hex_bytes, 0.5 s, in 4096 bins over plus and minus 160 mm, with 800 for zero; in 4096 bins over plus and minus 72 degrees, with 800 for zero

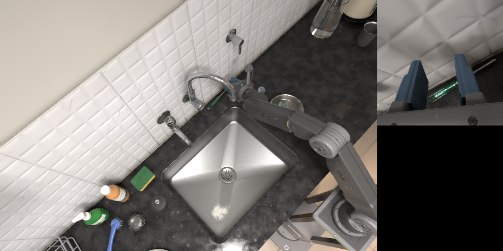R 53 911 580, -56 39 74, 83 33 45, 35. Camera 1914, -13 91 39, 99 14 0

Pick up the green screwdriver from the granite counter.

4EE7529BD85C70A4B79FD
